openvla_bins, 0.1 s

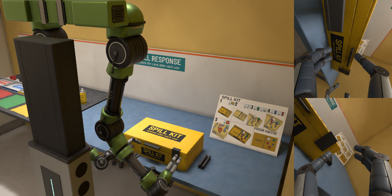R 144 324 1321, 52 -54 66, 24 -65 -72, 55, tips 0 -37 146, 12 36 147, -12 35 147. L -55 291 1483, 77 9 63, 18 -98 -8, 56, tips 0 37 145, 12 -36 146, -12 -35 147. Base. Camera 1736, -1 -93 -38

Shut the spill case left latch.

128 128 128 128 128 128 112 128 128 128 128 128 128 128 128 128 121 127 133 126 128 129 113 128 128 128 128 128 128 128 128 128 128 128 128
